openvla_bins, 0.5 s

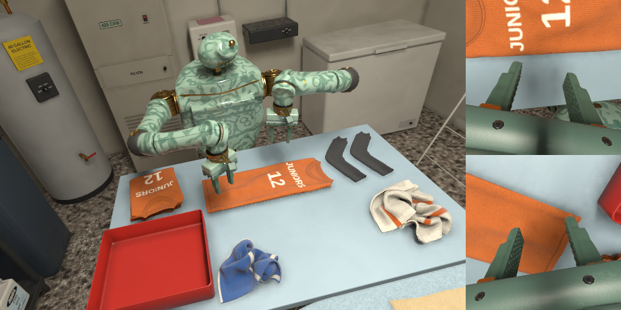R -29 102 974, 13 79 60, -70 50 -51, 50. L 178 -61 1096, 3 79 61, -100 -4 9, 50. Base. Camera 1584, -12 -79 -60

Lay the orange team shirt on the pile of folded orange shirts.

128 128 128 128 128 128 116 126 126 127 124 139 111 115 128 128 128
